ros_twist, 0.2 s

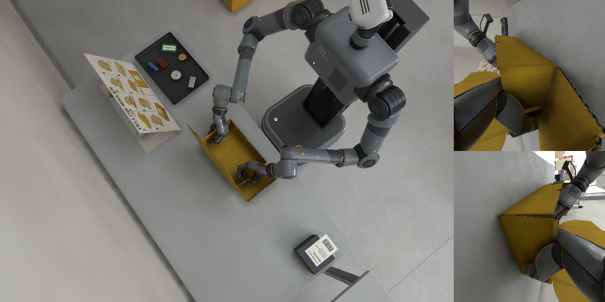R 615 -119 31, 73 -5 -68, 0 100 -7, 3, tips 14 35 123, 24 54 124, 6 54 123, -13 54 120. L 601 121 31, 75 10 -65, -8 99 7, 27, tips 17 -25 122, 25 -66 124, 6 -70 124, -14 -66 121. Base. Camera 792 248 1511, -13 -18 -97, -81 58 0

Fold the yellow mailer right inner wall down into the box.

right_twist: {linear: {x: 0.000, y: 0.000, z: 0.000}, angular: {x: 0.00, y: 0.00, z: 0.00}}
right_gripper: {position: 0.000}
right_thumb: {thumb_x: -0.001, thumb_y: -0.005, thumb_z: 0.004}
right_index: {index_x: 0.000, index_y: 0.000, index_z: 0.000}
right_middle: {middle_x: 0.000, middle_y: 0.000, middle_z: 0.000}
right_ring: {ring_x: 0.000, ring_y: 0.000, ring_z: 0.000}
left_twist: {linear: {x: -0.033, y: 0.008, z: 0.143}, angular: {x: -0.08, y: 0.16, z: 0.00}}
left_gripper: {position: 0.034}
left_thumb: {thumb_x: -0.001, thumb_y: 0.039, thumb_z: 0.013}
left_index: {index_x: 0.005, index_y: -0.040, index_z: 0.008}
left_middle: {middle_x: 0.000, middle_y: -0.014, middle_z: 0.005}
left_ring: {ring_x: -0.008, ring_y: -0.035, ring_z: 0.000}
cmd_vel: {linear: {x: 0.000, y: 0.000}, angular: {z: 0.00}}
